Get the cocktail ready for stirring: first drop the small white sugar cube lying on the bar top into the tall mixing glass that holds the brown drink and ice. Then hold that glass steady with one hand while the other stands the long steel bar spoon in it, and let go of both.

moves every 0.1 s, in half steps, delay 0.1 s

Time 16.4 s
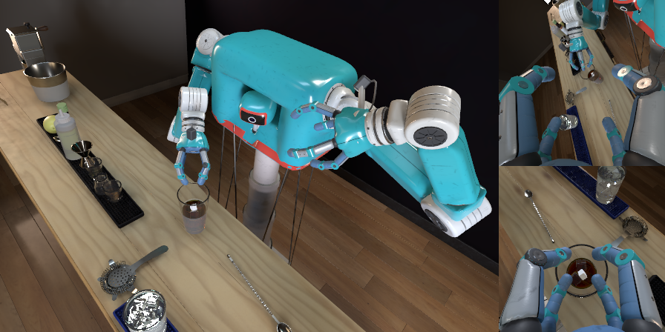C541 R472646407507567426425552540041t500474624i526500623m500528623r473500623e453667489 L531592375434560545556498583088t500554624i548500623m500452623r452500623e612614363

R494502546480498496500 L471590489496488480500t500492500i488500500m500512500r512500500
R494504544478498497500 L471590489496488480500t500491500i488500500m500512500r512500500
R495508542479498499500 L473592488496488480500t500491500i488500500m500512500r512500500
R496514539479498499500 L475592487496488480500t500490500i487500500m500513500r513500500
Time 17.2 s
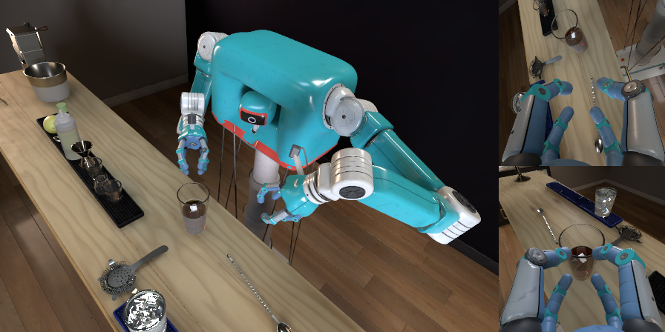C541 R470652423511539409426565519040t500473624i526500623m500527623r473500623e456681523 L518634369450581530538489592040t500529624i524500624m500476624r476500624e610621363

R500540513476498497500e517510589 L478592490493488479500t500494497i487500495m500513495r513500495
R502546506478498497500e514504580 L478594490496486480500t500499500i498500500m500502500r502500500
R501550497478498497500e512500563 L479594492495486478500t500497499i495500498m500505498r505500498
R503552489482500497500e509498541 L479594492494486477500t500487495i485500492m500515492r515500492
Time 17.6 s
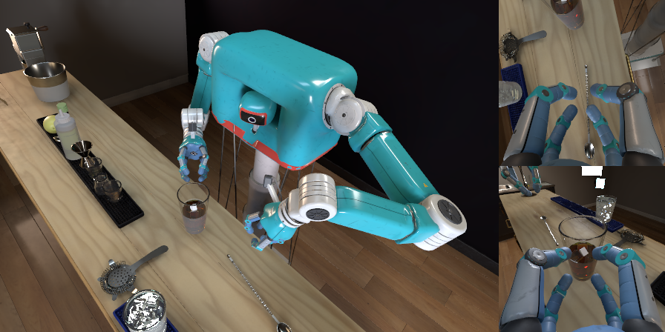C541 R470662424513523404428569506040t500473624i526500623m500527623r473500623e460683540 L513656367461589523527487595028t500524622i518500622m500482622r482500622e604627361

R502546487491500499500e504500520 L481594494494486477500t500497501i503500501m500497501r497500501
R502534487e501500504 L484590497495486478500t500496499i493500498m500507498r507500498
R503524489498500501500 L487576500497490484500t500505503i510500505m500490505r490500505
R502514493 L492560501497494491500t500503502
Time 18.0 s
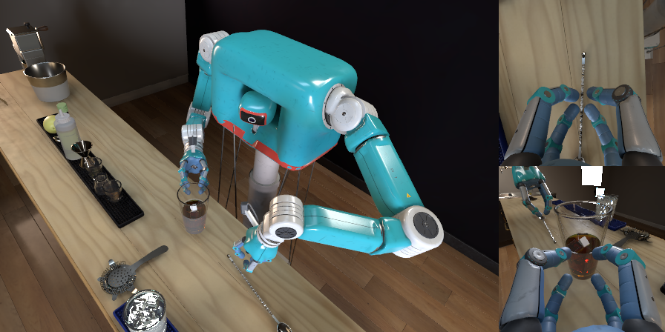C541 R470671421513519403428569503040t500473624i526500623m500527623r473500623e460683542 L509675366474595517516487598017t500518621i513500620m500487620r487500620e596635361

R501504497 L496542501
R502498499 L501526502
hold
L500502500
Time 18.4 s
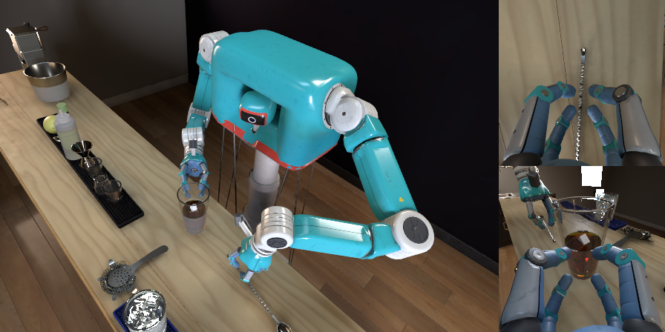C541 R471672420513518403428569503040t500473624i526500623m500527623r473500623e461683542 L509682366475596516515488598027t500521623i520500623m500480623r480500623e595638362

L500498500
hold
hold
hold
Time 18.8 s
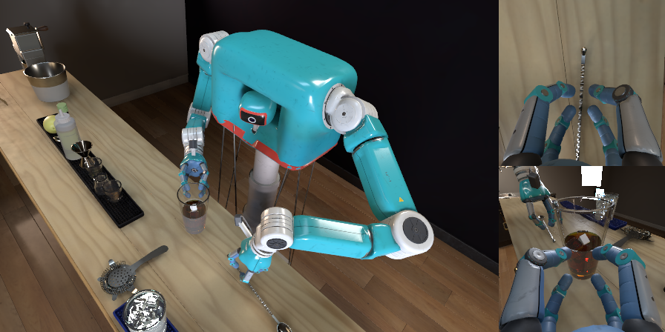C541 R471672420513518403428569503040t500473624i526500623m500527623r473500623e461683542 L509682366475596516515488598027t500521623i520500623m500480623r480500623e595638362

L503494501
hold
hold
hold
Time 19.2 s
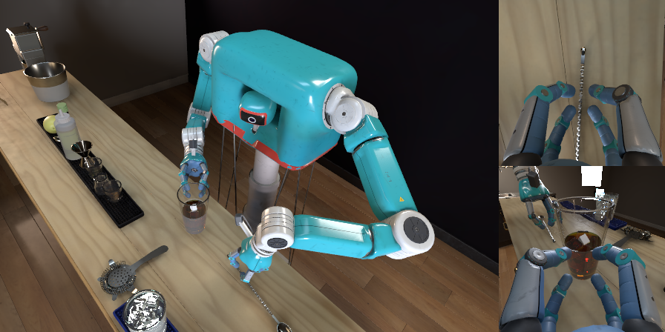C541 R471672420513518403428569503040t500473624i526500623m500527623r473500623e461683542 L509682366475596516515488598027t500521623i520500623m500480623r480500623e595638362

Rt500494499i507500500m500506500r494500500 L499498503497500499500
Rt500485499i515500500m500515500r486500500 L497502505492502494500
Rt500478500i523500500m500523500r478500500 L496504506489502491500
Rt500474500i527500500m500527500r473500500 L495504504488502489500
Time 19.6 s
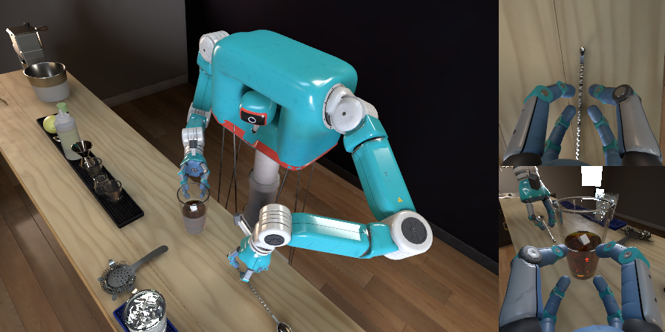C541 R471672420513518403428569503063t500461623i538500623m500538623r462500623e461683542 L508683367479597511515492599027t500521623i520500623m500480623r480500623e593638362

Rt500472500i529500500m500529500r471500500 L496506506486502490500
Rt500476500i527500499m500527499r473500499 L497506505487502492500
Rm500519499 L497506503489502491500
Rr490500499 L499506503489502491500
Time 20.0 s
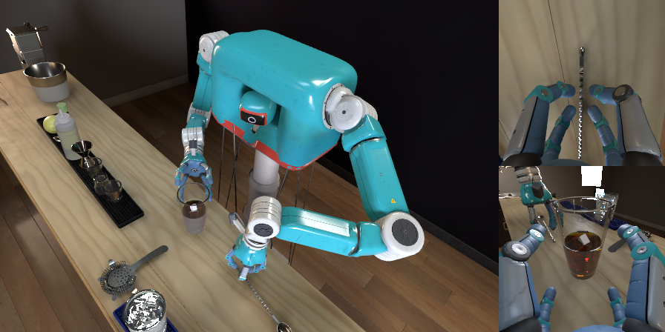C541 R471672420513518403428569503126t500431624i570500623m500570623r431500623e461683542 L508685367486599502517500599027t500521623i520500623m500480623r480500623e588638361

Rt500496500m500503500 L497506503489500493500
L497506503489500493500
L499506503492502494500
L499506503
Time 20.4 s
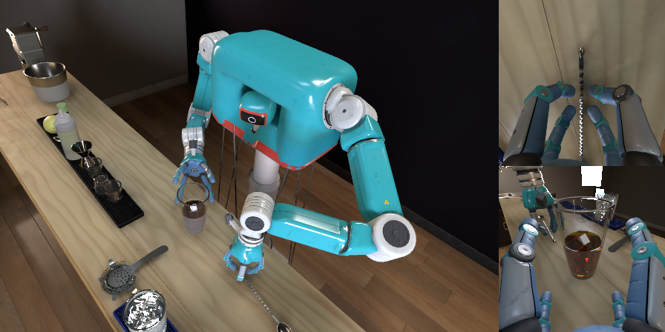C541 R471672420513518403428569503126t500427623i573500623m500573623r427500623e461683542 L507686367491599494518507598027t500521623i520500623m500480623r480500623e584639360

L501508502
L501508502
L501506502
L501498502
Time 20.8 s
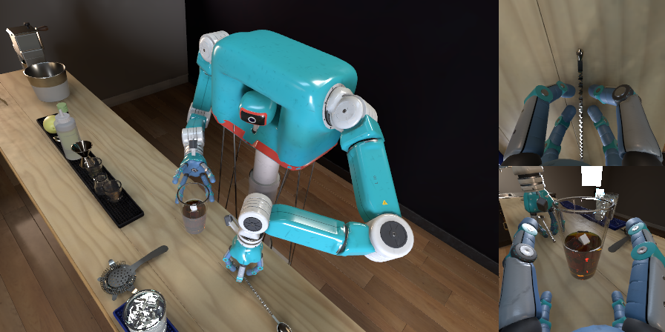C541 R471672420513518403428569503126t500427624i573500623m500573623r427500623e461683542 L507688368491599494518507598027t500520623i520500623m500480623r480500623e584639361

hold
hold
Lt500501500
hold
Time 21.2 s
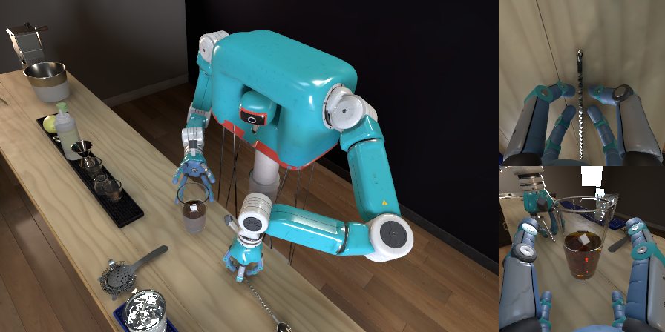C541 R471672420513518403428569503126t500427624i573500623m500573623r427500623e461683542 L507688368491599494518507598027t500520623i520500623m500480623r480500623e584639361

Lt500501500
Lt500499500i499500500m500501500r501500500
R501498496 L502500499t500496500i496500500m500504500r504500500
R503500489 L502502499
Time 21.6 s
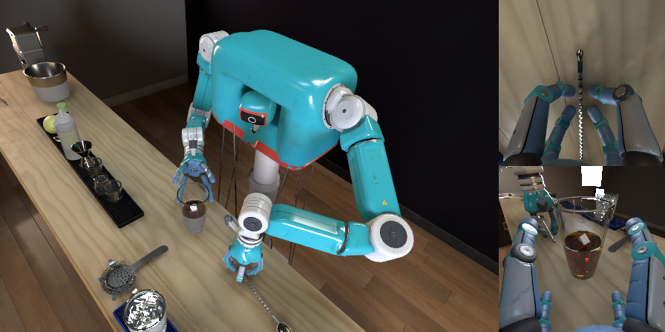C541 R471672420513518403428569503126t500427624i573500623m500573623r427500623e461683541 L507688368491599494518507598026t500520623i519500623m500481623r481500623e584639361

R503504478 L502504499t500496500i496500500m500504500r504500500
R504506467 L500504500t500496500i495500500m500505500r504500500
R505506463 L500506500t500496500r504500500
R505506463 Lt500496500i495500500m500505500r504500500
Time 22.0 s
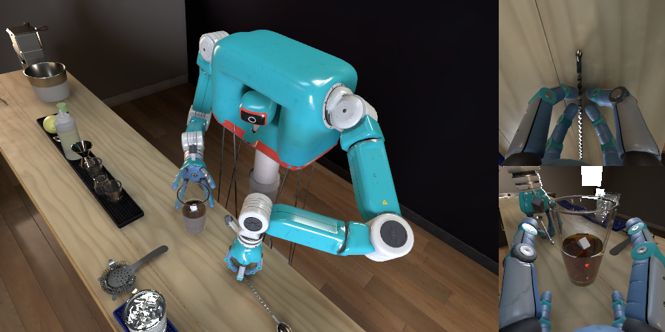C541 R471673414513518403428569503126t500427624i573500623m500573623r427500623e461683535 L507688368491599494518507598015t500514622i515500623m500485623r485500623e584639361

R505506465 Lt500497501i495500500m500505500r504500501
R505504465 L501508497t500497501i495500500m500505500r504500501
R504504467 Lt500497501i495500500m500505500r504500501
R503504472502500499500 Lt500496500i495500500m500505500r504500500
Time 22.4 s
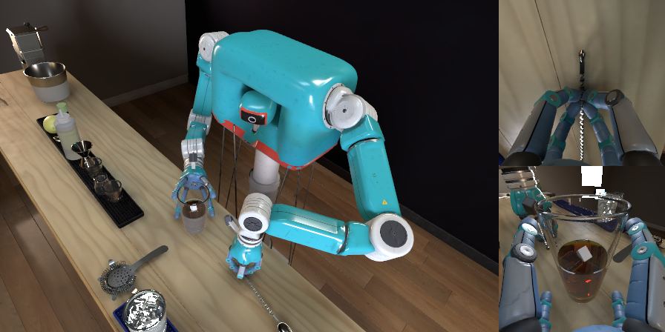C541 R472675406513518403428569503126t500427624i573500623m500573623r427500623e462683528 L507688368491599494518507598007t500510623i510500624m500490624r490500623e584639361

R503502478 L499504498t500498499i495500497m500505497r504500498
R501500485 L499496498t500496497i491500494m500509494r508500495
R499500492 L502482499
L503466503t500496497i494500496m500506496
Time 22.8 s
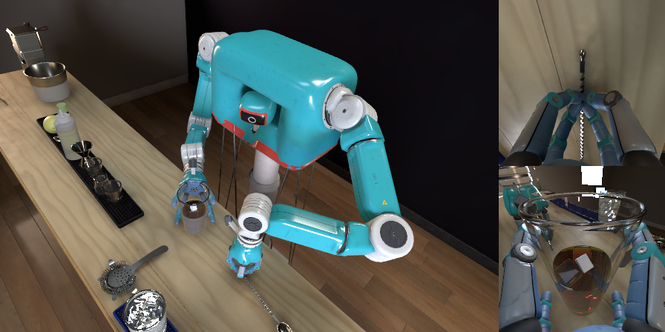C541 R472675403513519403428570504126t500427624i573500623m500573623r427500623e463683525 L507687367491599494518507598003t500508622i508500622m500492622r491500622e584639360

R503496501 L504456507t500496498i493500496m500508496r508500496
Rt500501499 L504454505t500496498i491500496m500509495r509500495
L503468501t500495497i490500494m500511494r510500494
L501486502t500494497i489500494m500512493r512500493
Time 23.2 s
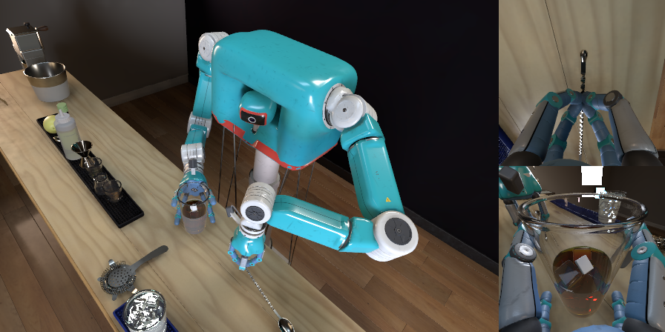C541 R473675403513519403428570504126t500428623i573500623m500573623r427500623e463683525 L508679368491599494518507598002t500508621i507500622m500492622r491500622e584635359

Lt500493496i488500492m500513492r513500492
Li487500492m500514491r514500491
Rt500501500i497500500m500498500r502500500 Lt500493496
Rt500511500i489500500m500490500r511500500 L500484500503498501500
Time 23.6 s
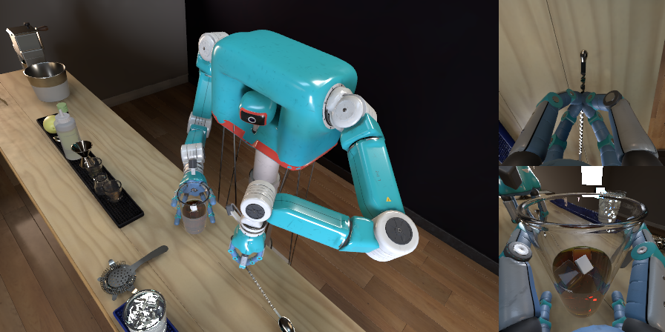C541 R473675403513519403428570504126t500428623i572500623m500572623r427500623e463683525 L508679368491599494518507598002t500508621i507500622m500492622r491500622e584635359

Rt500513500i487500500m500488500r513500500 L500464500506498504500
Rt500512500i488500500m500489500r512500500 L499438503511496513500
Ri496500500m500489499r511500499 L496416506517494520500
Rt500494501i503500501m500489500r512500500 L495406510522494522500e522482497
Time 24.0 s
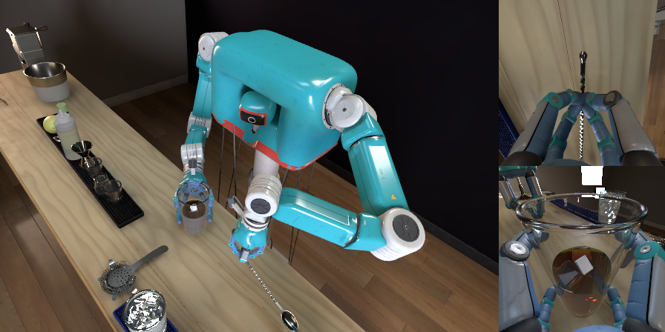C541 R473675402513519403428570504107t500439622i562500623m500559623r442500623e463683525 L507667369483598502514500599001t500507621i507500622m500493622r492500622e587630357

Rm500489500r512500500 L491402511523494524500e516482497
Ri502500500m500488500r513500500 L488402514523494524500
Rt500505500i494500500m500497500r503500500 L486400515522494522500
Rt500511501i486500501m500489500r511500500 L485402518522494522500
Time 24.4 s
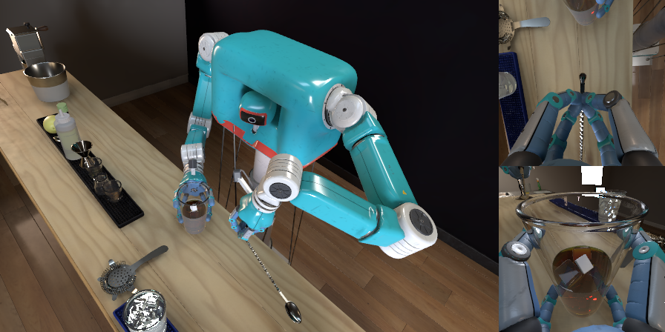C541 R473675403513519403428570504107t500433623i564500623m500553623r448500623e463683525 L504645372465592518511485598001t500507621i507500622m500493622r492500622e589626356

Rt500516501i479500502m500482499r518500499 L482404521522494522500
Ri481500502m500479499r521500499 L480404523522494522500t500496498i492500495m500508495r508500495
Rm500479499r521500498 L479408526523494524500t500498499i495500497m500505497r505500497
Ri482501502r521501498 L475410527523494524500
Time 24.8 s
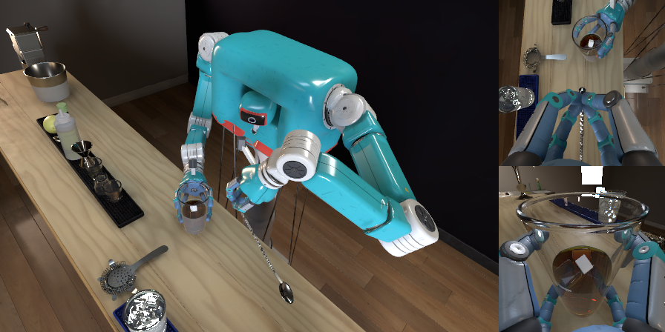C541 R473675403513519403428570504101t500438623i560500623m500552623r449500623e463683525 L499625377449580531511471595002t500507621i507500622m500492622r491500622e587623355

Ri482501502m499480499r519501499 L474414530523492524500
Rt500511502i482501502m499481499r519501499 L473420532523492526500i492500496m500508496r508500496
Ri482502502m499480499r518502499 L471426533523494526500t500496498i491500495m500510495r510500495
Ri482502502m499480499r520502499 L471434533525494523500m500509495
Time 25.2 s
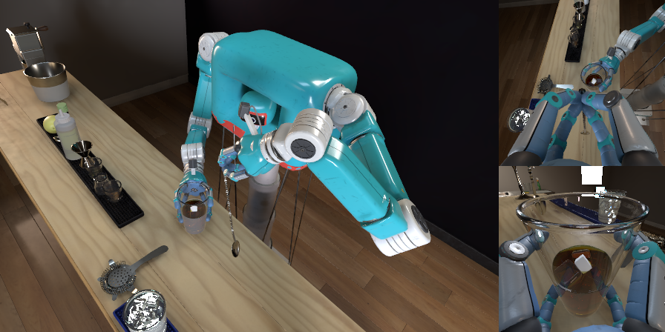C541 R473675403513519403428569504101t500438623i560500623m500552623r449500623e463683525 L493607384434563540513456589002t500508622i507500622m500493621r493500621e581622354

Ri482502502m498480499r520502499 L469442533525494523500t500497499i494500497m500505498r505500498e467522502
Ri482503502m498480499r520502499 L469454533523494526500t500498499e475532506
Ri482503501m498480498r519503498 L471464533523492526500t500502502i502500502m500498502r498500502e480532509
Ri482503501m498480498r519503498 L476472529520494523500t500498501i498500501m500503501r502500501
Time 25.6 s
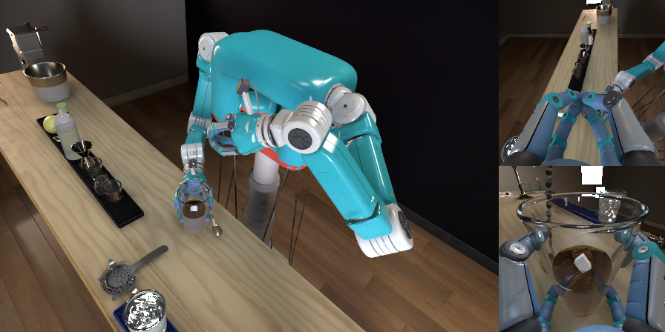C541 R473675403513519403428570504101t500438623i560500623m500552623r449500623e463683525 L486596391422542546518443581002t500508622i507500622m500493622r492500622e576627355

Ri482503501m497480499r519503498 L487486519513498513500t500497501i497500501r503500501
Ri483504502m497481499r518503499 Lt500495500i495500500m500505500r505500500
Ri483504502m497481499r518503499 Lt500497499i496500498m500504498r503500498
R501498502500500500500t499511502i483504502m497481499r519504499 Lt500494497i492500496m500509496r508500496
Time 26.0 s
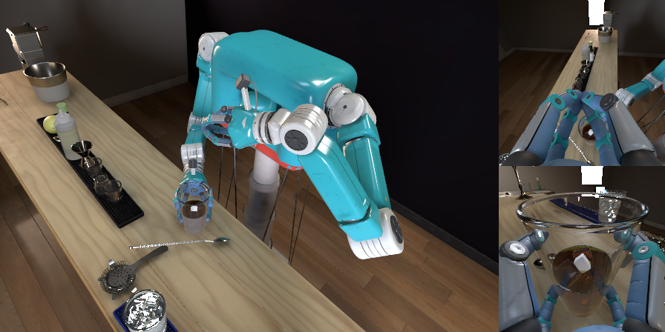C541 R473675403513519403428570504101t500438623i560500623m500552623r449500623e463683525 L484594394419534548520440577001t500507624i508500625m500493625r492500625e574630356

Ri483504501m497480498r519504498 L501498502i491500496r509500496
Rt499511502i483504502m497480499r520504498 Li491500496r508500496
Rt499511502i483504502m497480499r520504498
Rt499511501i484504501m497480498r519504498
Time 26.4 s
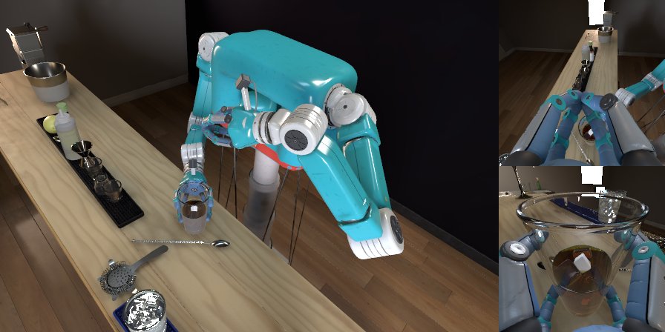C541 R473675403513520403428570504101t500437623i560500623m500552623r449500623e463683525 L484594394419535548520440577000t500507624i507500625m500493624r493500624e574630356

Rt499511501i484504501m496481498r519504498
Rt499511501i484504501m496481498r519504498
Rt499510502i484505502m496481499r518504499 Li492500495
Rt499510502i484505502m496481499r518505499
